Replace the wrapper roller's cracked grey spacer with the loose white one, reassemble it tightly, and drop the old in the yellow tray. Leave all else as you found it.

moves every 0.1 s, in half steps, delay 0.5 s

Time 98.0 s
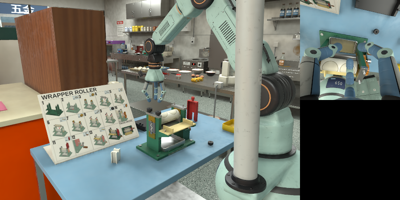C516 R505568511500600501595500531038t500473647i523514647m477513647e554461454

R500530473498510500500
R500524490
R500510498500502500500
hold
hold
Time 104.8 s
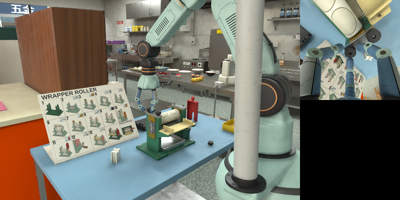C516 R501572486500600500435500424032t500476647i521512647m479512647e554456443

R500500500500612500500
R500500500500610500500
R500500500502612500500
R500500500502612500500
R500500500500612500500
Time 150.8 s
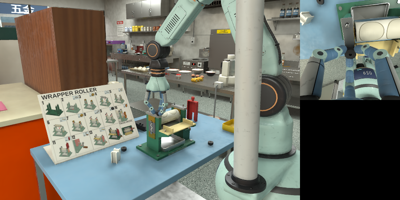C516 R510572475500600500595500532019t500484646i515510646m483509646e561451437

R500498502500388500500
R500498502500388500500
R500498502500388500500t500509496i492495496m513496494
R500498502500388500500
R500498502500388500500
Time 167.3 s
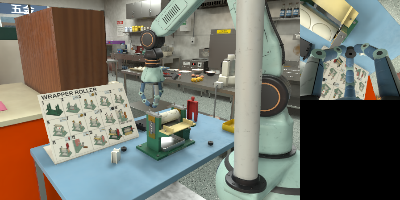C516 R500565466500600500420500440019t500483646i517508646m485509646e562450432

R487608487500586502500
R495606495501580502500
R500604498501572502500
R500596500500560502500
R500576500500544502500t501507497i487493494m509496496
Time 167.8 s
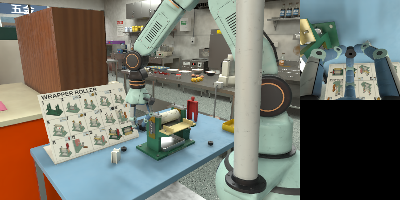C516 R490586456501600500400501506019t500483646i517508646m485509646e543459436

R502558500500528502500
R502538500500512500500
R502528500500504500500t501506498i491495496m507497497
R500514500t500502499i497498499m502499499
Rt500499500i501501500m499500500
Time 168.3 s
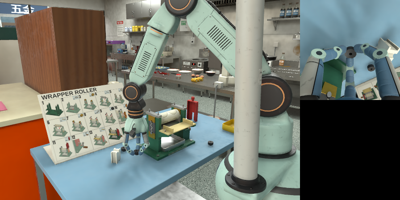C516 R489612456501600500422501562019t500483646i517508646m485509646e527473442

Rt500497500i503502500m497502500
Rt500495500i504503500m496503500
Rt500493500i505504500m494504500
Rt500495500i503503500m496503500
Rm498501500
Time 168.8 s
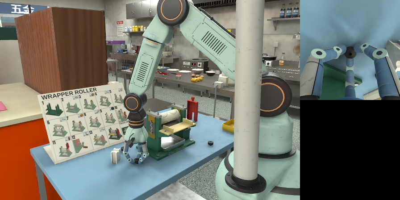C516 R489618456500600500425500567022t500482646i518508647m483509647e524477444

hold
hold
R500476500t500488501i510506500m490506500
R500450500
R500422500500502500500
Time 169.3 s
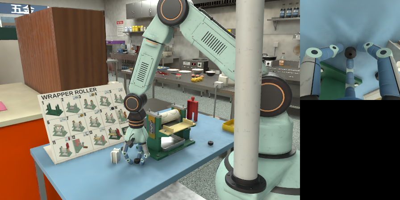C516 R489618456500600500425500567034t500475646i522512647m478513646e524477444

R502404500500504500500
R501388502500504500500
R503386505500506498500
R509388513500506498500
R517390523500506500500
R530402536498506500500
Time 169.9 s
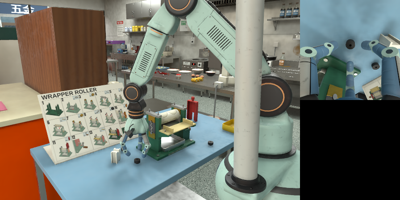C516 R489599456500600500427500568057t500463647i532518647m469518646e533467440

R542412549499506498500
R552430564500506498500
R559452570500506498500
R551484560500504498500
R540508549500504498500
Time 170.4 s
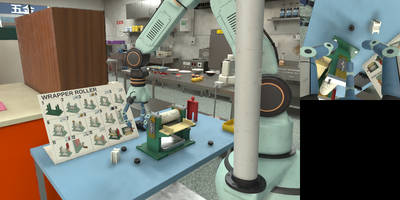C516 R493573460499600500430499571058t500463647i532518647m468519646e553453434

R522528528
R511536513
R503526505
hold
hold
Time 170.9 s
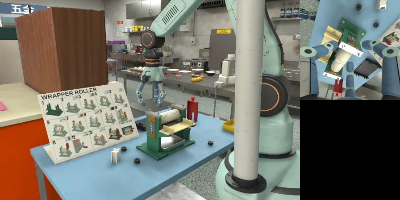C516 R507564477500600500434500575058t500463647i532518647m468519646e563450435

hold
R500512500
R500522498
R500526498
R500526500
R500524500
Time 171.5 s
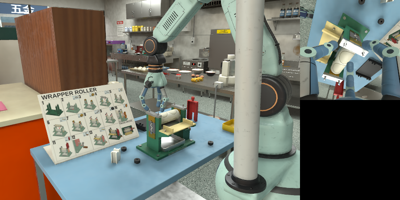C516 R508568478500600500434500575058t500463647i532518647m468519646e561451437

R500518500
hold
hold
Rt500506500i495498500m504497500
hold
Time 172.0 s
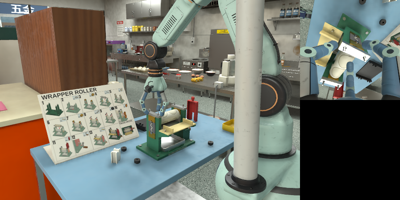C516 R508575478501600500434500575058t500463647i532518647m468519646e558453439

Rt500506500i495498500
Rt500506500i496497500m504498500
Rt500501499i496497500m504498500
Rt500500499i496497500m504498500
Ri495498500m504498500
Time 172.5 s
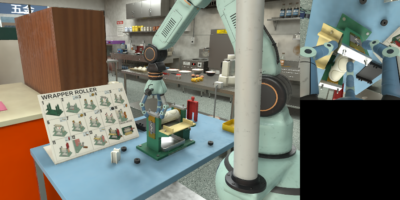C516 R508576478500600500434500575051t500467647i529517647m471517646e558453440

Ri495498500m504498500
Ri495498500m504498500
Ri496497500m504498500
Ri496497500m504498500
Ri496497500m504498500
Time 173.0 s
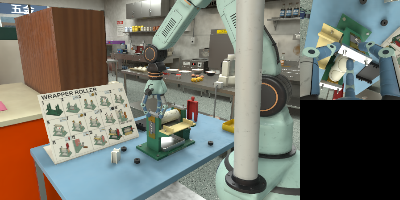C516 R508576478500600500434500575042t500468647i523513647m476514646e558453440

Ri495497500m504497500
Ri499500500m501500500
Rt500507498i492496496m508496496
Rt500513496i485492491m515492492
Rt500517494i479489487m521489488
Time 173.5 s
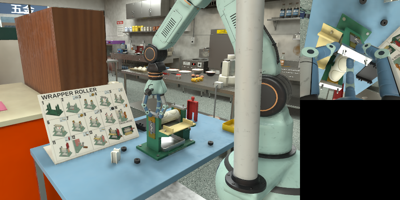C516 R508576478500600500434500575033t500468647i517510647m481511647e558453440

Ri480490488
hold
hold
R500476502i480493489m520492489
R498452500
R498438491
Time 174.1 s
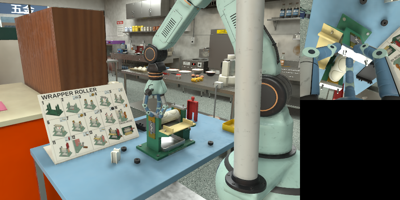C516 R508576477500600500434500575027t500472646i515506646m483508646e558453440

R499442477
R502464447t500510496m521493489
R503492418500500500500
R503516402
R504532396i479493489m521493489
R505550404
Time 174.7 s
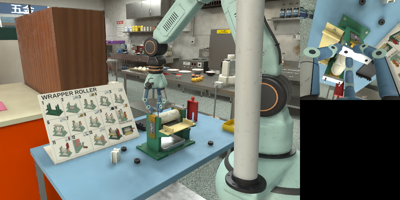C516 R508566476500600500434500575024t500475645i515507646m483508646e564450434

R502566416
R501584435t500509497i478493488m522494489
R502598449
R501606469
R502608484
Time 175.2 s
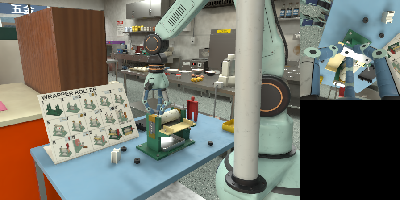C516 R509568453500600501434500575024t500475645i515507646m483508646e567447427

R501608494
R500602498t500508497i478494488m522494488
R502584499
R502560500
R500542500i478495488
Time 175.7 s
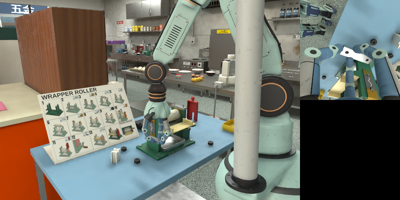C516 R509593439501600501434500575024t500476645i515507646m483509646e546456431

R500528500t500506498i484494492m516494492
R500514500t500502500i494498498m506499498
Rt500499500i501500500m499501500
R500500500t500497500i503502500m498502500
Rt500495500i504503500m496503500
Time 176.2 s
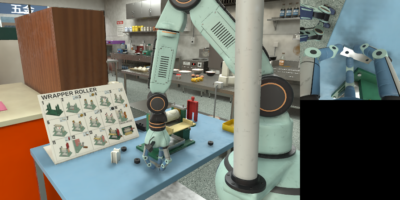C516 R510617438501600500434500575024t500476645i515508646m483509646e529469436

Rt500486501i517511500m486509500
Rt500490501i515510500m486509500
Rt500495501i511507500m490506500
Ri505504500
Ri501501500m500501500
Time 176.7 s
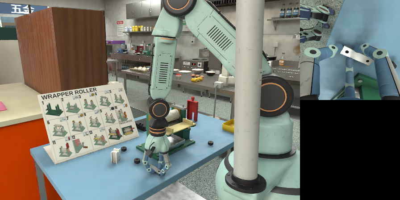C516 R510618438500600500434500575030t500473645i518509646m481510646e527471437

hold
hold
R500474500
R500442500
R502410500
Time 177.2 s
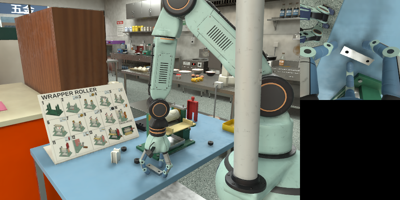C516 R510618438500600500434500575058t500463647i532519646m468519646e527471437

R501392502
R502380507
R506380516
R516390535
R524404555
R533422578
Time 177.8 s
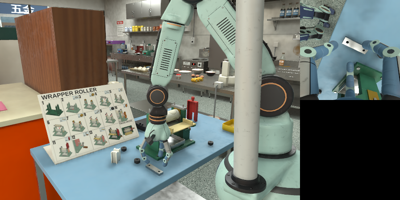C516 R510601439500600500434499575058t500464647i532519646m468519646e543458432

R539434596
R546450608
R550462615
R550470617
R550474617
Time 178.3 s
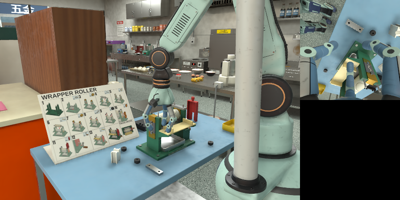C516 R515573450499600500434500575058t500464647i532519646m468519646e569447426

R551478619
R550484615
R547502604
R538524581
R523540551
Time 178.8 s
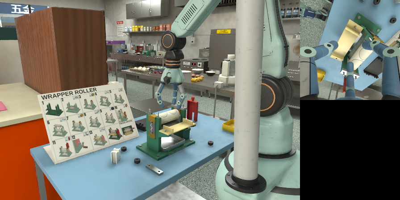C516 R529562482499600499434500575058t500464647i532519646m468519646e574446430

R510542525
R504528509
hold
R502502500
hold
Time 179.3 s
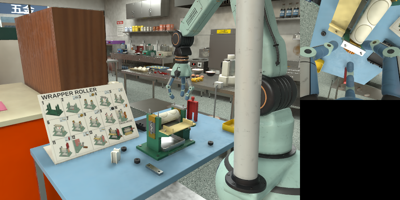C516 R538565503500600499434500575058t500464647i532519646m468519646e571450442

R500502500
R500512500
R500522500
R500528502
R500526502
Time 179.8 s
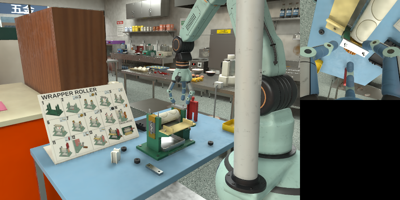C516 R538568504500600500434500575058t500464647i532519646m468519646e570451444

R500522500
R500516498
R500510498
hold
hold
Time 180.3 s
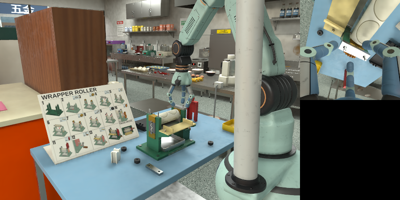C516 R538574504500600500434500575058t500464647i532519646m468519646e568453447

Rt500505500i496498500m503497500
hold
Rt500505500i496498500m504498500
Rt500505500i496498500m504498500
Rt500501500i496498500m504498500
Rt500499500i496498500m504498500
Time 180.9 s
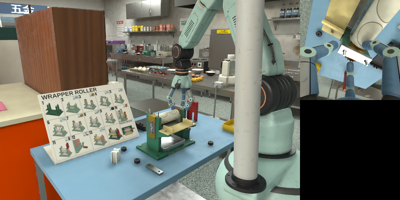C516 R538576504500600500434500575056t500464647i532518646m469519646e568453449

Ri496498500m504498500
Ri496498500m504498500
Ri496498500m503498500
Ri496498500m503498500
Ri496497500m503498500
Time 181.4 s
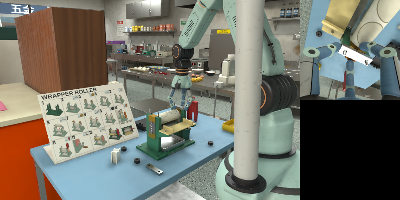C516 R538576504500600500434500575044t500469647i525515646m475515646e568453448

Ri496497500m503498500
Ri496497500m504498500
Ri496498500m504498500
Ri496498500m504498500
Rt500503499i498499499m502499499
